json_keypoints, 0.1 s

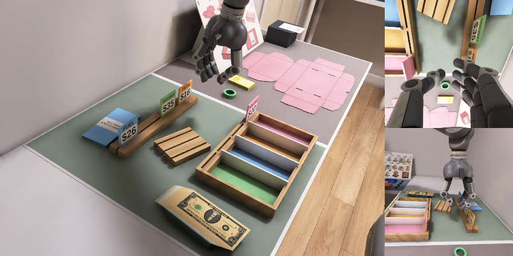R 648 -298 141, 10 -1 -99, 99 -7 10, 15, tips 0 -20 176, 30 18 178, 0 18 178, -30 19 178. Camera 330 522 602, 33 -73 -60, -87 -48 10
{"arm": {"points": [636.3, -296.8, 260.3, 630.9, -297.0, 139.1, 666.0, -299.5, 142.7], "thumb": [0.0, -20.3, 175.5], "index": [30.3, 18.2, 178.0], "middle": [0.0, 18.3, 178.2], "ring": [-30.3, 18.8, 178.3]}}

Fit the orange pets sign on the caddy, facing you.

{"arm": {"points": [683.5, -291.2, 253.1, 678.1, -291.4, 132.0, 713.1, -293.9, 135.5], "thumb": [0.0, -20.2, 175.4], "index": [30.3, 18.3, 177.9], "middle": [0.0, 18.6, 178.4], "ring": [-30.3, 18.9, 178.3]}}
